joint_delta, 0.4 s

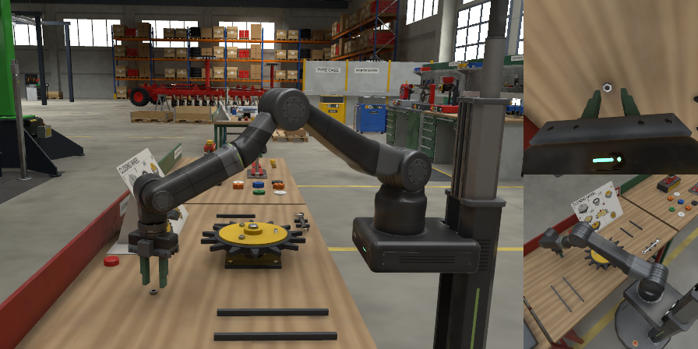R joints -26 73 41 0 66 -45, 729 247 37, 1 0 -100, -95 32 -1, 36. Torso joints 496. Base. Camera 491 1293 510, -2 -98 -19, -100 2 1

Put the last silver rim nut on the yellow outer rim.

R507514494504492507500 B500500500
